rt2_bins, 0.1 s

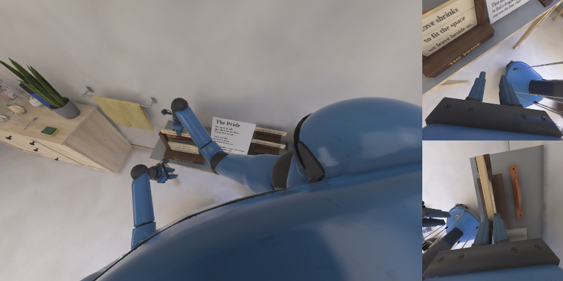R 605 -87 284, 12 15 -98, 79 -61 0, 11. L 440 40 151, 3 -53 -85, -100 -5 0, 32. Base. Camera 92 -32 963, 47 -24 -85, -46 -89 0

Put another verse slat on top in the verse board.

0 128 127 124 128 128 128 255 128 128 128 128 128 128 168 128 128 128
